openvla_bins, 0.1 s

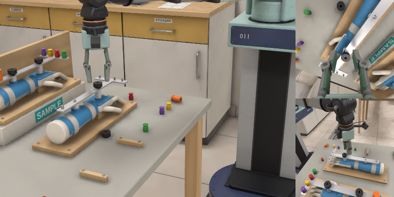R -138 -62 1234, 2 93 37, -99 8 -14, 36. Camera 516, -2 -93 -37

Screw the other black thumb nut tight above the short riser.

130 138 121 127 103 116 103
